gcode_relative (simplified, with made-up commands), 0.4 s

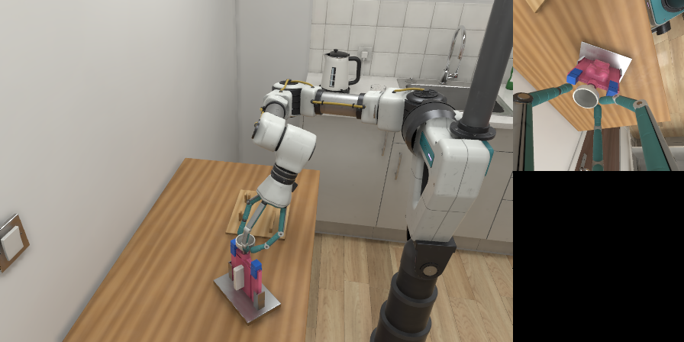R 449 80 199, 35 20 -92, -50 86 0, 42, tips 0 -65 198, 8 3 198, -9 3 198. Base. Camera 332 834 894, 11 -85 -52, -99 -13 0

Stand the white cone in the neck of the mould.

G91 G1 X0.0 Y0.0 Z0.0 A0.0 B0.0 C0.0 S53.0
M100 (thumb) 0.0 -1.7 0.5
M100 (index) 5.7 3.6 2.0
M100 (middle) -4.6 3.6 2.0
